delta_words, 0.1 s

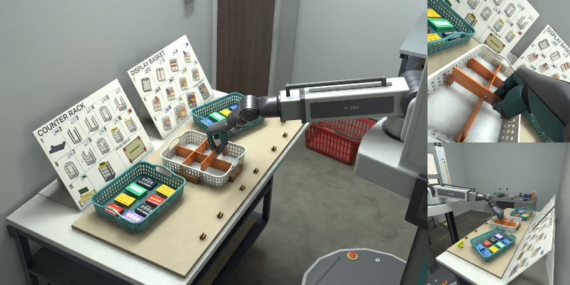R 20 1058 1510, -2 100 -1, -86 -1 51, 0, tips 14 40 121, 23 53 121, 6 53 122, -8 29 64, -17 31 56. Base. Camera 1139, 1 56 83, 100 -1 0

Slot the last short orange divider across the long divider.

R down 5 open 1t502512494i499495498m499494497r500500498l501500501 B500500500
